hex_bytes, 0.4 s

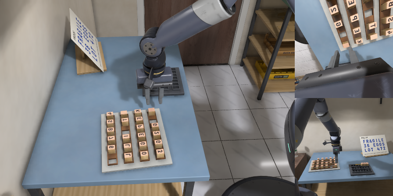R 16 626 688, 0 100 0, -99 0 -10, 31. Camera 698, -1 67 75, 100 1 0

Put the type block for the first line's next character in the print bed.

B4785A88680E7F07B7B7E
